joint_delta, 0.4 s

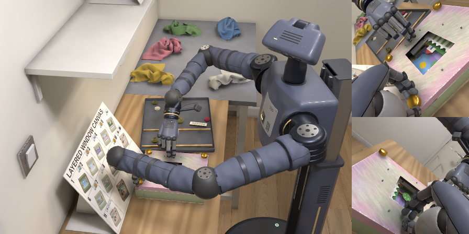R joints 70 58 -87 115 100 -33 -34, 453 -97 85, 8 25 -96, 24 93 26, 2, tips 15 39 123, 24 56 125, 6 56 126, -10 40 66, -21 39 60. L joints 79 15 -83 52 116 -81 -84, 585 34 84, 0 0 -100, 45 89 0, 18, tips 16 -30 124, 24 -63 125, 7 -63 125, -10 -43 56, -22 -42 51. Torso joints 658. Base. Camera 554 1149 1165, -8 -81 -59, -99 11 -2

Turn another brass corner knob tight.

R488497494491502505487519t500481504i500500500m500500500r500500500l500500500 L499507501514495516527504t500503500i500498500m500498500r500500501l501500500 B500500500
